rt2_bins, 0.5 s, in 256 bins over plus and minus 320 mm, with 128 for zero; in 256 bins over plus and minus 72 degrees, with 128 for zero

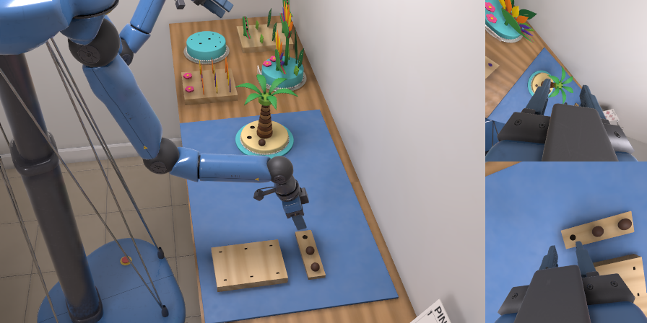R 540 -423 905, 30 -9 -95, -35 -94 -2, 38. L 574 213 1268, 67 -44 -60, 10 -75 65, 60. Base. Camera -83 -1389 2193, 30 67 -68, 91 -41 0

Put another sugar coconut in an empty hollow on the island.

0 122 81 127 126 126 106 153 128 128 128 128 128 128 93 128 128 128
